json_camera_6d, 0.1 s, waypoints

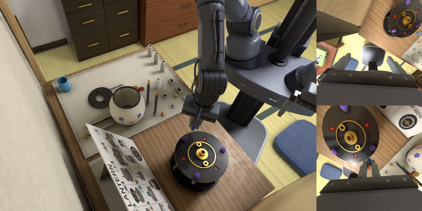R 128 66 797, -7 58 81, -95 -28 12, 13. L 409 48 642, -7 58 81, -83 -48 28, 110. Base. Camera 861, 7 -58 -81
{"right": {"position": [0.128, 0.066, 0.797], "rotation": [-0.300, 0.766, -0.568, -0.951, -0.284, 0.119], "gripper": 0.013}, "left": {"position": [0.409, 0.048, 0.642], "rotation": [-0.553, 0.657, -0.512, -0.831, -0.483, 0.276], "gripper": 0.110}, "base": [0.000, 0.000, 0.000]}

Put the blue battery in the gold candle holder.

{"right": {"position": [0.152, 0.108, 0.739], "rotation": [-0.314, 0.762, -0.567, -0.947, -0.291, 0.134], "gripper": 0.000}, "left": {"position": [0.409, 0.048, 0.642], "rotation": [-0.552, 0.657, -0.513, -0.831, -0.483, 0.276], "gripper": 0.110}, "base": [0.000, 0.000, 0.001]}
